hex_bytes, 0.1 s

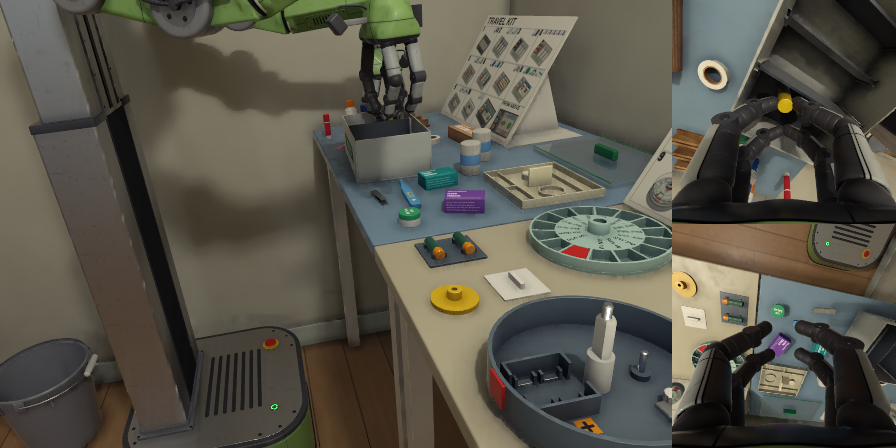R 71 150 750, 0 100 1, -37 0 93, 24, tips 18 -20 147, 18 20 147, -18 20 147, -18 -19 146. L 90 254 1166, 0 100 -1, -82 -1 -57, 12, tips 19 15 147, 18 -13 146, -18 -6 146, -18 6 146. Base. Camera 1147, -4 41 91, 99 11 0

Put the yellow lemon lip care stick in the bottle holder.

800800800800800800CE0800800800800800800800800800800800800800800800800800800FFF80082D80D8007C08138007CD813800834813800800800
